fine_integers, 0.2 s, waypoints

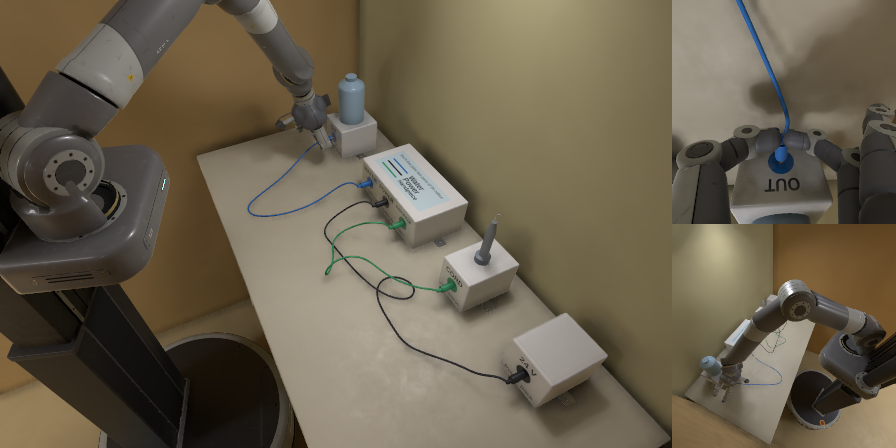R 485 527 43, 21 16 -97, -32 94 8, 0, tips 0 -14 156, 30 104 173, 0 9 159, -30 101 172. Base. Camera 441 -551 816, 5 69 -72, 99 -11 -3
48498,52654,4257,-4623,28688,1810,0,0,-1448,15639,3034,10398,17282,0,867,15947,-3034,10114,17239,0,0,0

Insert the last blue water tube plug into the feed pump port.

50037,53164,4443,-4697,28622,1863,0,0,478,14441,3034,10745,17053,0,-2336,13448,-3034,9688,17527,8,0,-2
